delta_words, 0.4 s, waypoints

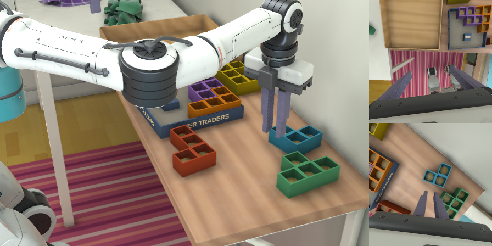R 187 564 881, 5 100 7, 75 1 -66, 21. L -254 399 1234, 0 100 0, 49 0 -87, 128. Camera 637, 0 53 85, 100 1 0

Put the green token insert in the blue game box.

R right 45 down 8 near 79 tipaway 1 cw 21 tipright 2 L right 0
